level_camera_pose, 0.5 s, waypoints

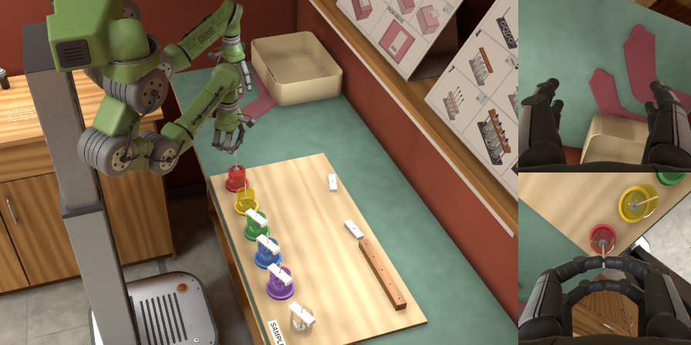R -109 1145 1452, -2 100 -2, -46 -2 -89, 0, tips 19 -7 130, 18 6 130, -18 6 130, -18 -6 130. L -109 1134 1829, 0 100 0, -54 0 84, 126, tips 18 74 147, 18 -74 146, -18 -74 147, -18 74 147. Base. Camera 1301, -1 65 76, 100 2 0
R473786613498600498454498411000t500500500i500500500m500500500r500500500 L473784707500600500446500584126t500500500i500500500m500500500r500500500 B500500500

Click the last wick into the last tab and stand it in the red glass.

R473800613499600497454497411000t500508494i499487492m500487492r500513492
